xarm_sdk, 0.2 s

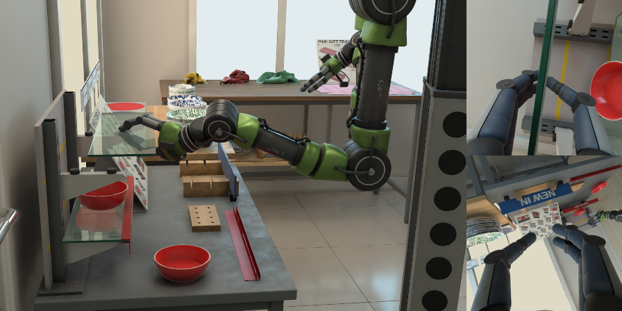R 275 -430 265, 64 55 -54, -46 83 31, 25, tips 0 -22 145, 12 21 146, -12 20 146. L 634 287 256, 99 -11 11, 11 -1 -99, 0, tips 0 9 144, 12 -6 146, -12 -7 146. Base. Camera 130 1567 591, 19 -94 -28, -98 -20 2
right.set_servo_cartesian([274.6, -430.3, 264.8, 150.2, 51.9, -175.2])
right.set_gripper_position(169)
right.move_thumb(0.0, -21.5, 145.2)
right.move_index(11.5, 21.0, 146.3)
right.move_middle(-11.5, 20.3, 146.1)
left.set_servo_cartesian([633.6, 287.4, 256.3, -83.5, 0.1, -96.4])
left.set_gripper_position(0)
left.move_thumb(0.0, 9.3, 144.1)
left.move_index(11.5, -6.4, 146.1)
left.move_middle(-11.5, -6.6, 145.8)
base.move(0.0, 0.0, 0.0)

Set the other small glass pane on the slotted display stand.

right.set_servo_cartesian([274.5, -430.6, 264.7, 150.2, 51.9, -175.3])
right.set_gripper_position(170)
right.move_thumb(0.0, -21.7, 145.3)
right.move_index(11.5, 21.1, 146.2)
right.move_middle(-11.5, 20.4, 146.0)
left.set_servo_cartesian([662.6, 302.2, 241.6, -82.8, -0.1, -96.0])
left.move_thumb(0.0, -15.7, 129.4)
left.move_index(11.5, 13.8, 135.3)
left.move_middle(-11.5, 12.7, 135.4)
base.move(0.2, -0.1, 0.0)
